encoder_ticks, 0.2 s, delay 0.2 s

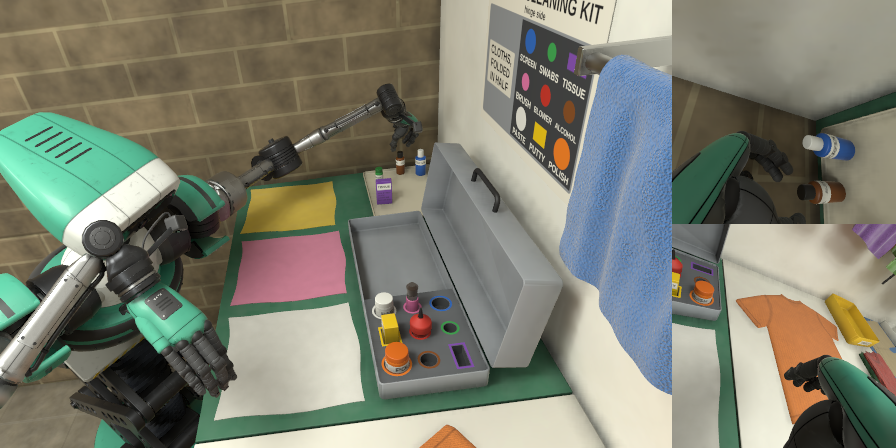R joints 121 40 -58 121 -103 112 -108, 488 -92 173, 0 0 -100, 100 0 0, 96, tips 15 -12 123, 21 106 124, 4 106 125, -13 107 122, -28 104 102. L joints 103 92 -53 59 37 -92 22, 332 834 105, -39 11 -91, -27 -96 0, 41, tips 15 -18 124, 24 -74 125, 7 -75 125, -10 -40 66, -22 -39 59. Torso joints 68. Base. Camera 967 -340 707, -52 66 -55, 82 56 -10
3429,2506,1391,3425,876,3318,820,96,15,-12,123,21,106,124,4,106,125,-13,107,122,-28,104,102,3218,3098,1443,2721,2468,1002,2295,41,15,-18,124,24,-74,125,7,-75,125,-10,-40,66,-22,-39,59,68,0,0,2048

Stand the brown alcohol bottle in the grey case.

3429,2506,1391,3425,876,3318,820,96,15,-12,123,21,106,124,4,106,125,-13,107,122,-28,104,102,3204,3107,1429,2723,2489,1023,2306,41,15,-19,124,24,-74,125,7,-75,125,-10,-40,66,-21,-39,59,68,0,0,2048
